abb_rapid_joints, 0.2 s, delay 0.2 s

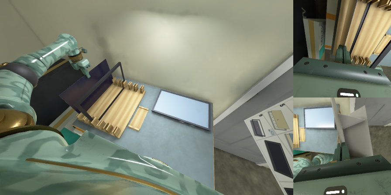R joints 50 114 -39 118 -87 81 -26, 324 -462 457, 39 19 -90, 26 -96 -9, 3. L joints 62 66 -57 56 114 -109 -159, 435 606 250, 0 -4 -100, 0 -100 4, 1. Torso joints 559. Base. Head 22 51. Camera 88 29 680, 58 24 -78, 37 -93 0
T_ROB_R: MoveAbsJ [49.5,114.5,-38.9,118.4,-86.7,80.7,-26.0], vmax, fine, tool0;
T_ROB_R: g_MoveTo 2.8;
T_ROB_L: MoveAbsJ [61.7,66.3,-56.7,55.8,114.0,-108.7,-159.1], vmax, fine, tool0;
T_ROB_L: g_MoveTo 1.4;
Set_torso [559.5];
Set_base [0.0,0.0,0.0];
Set_head [22.0,51.1];

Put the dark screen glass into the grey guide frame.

T_ROB_R: MoveAbsJ [49.6,114.5,-39.0,118.3,-86.7,80.7,-26.1], vmax, fine, tool0;
T_ROB_R: g_MoveTo 0.2;
T_ROB_L: MoveAbsJ [73.8,65.9,-56.8,59.8,117.6,-126.3,-145.6], vmax, fine, tool0;
T_ROB_L: g_MoveTo 0.0;
Set_base [0.0,0.1,0.0];
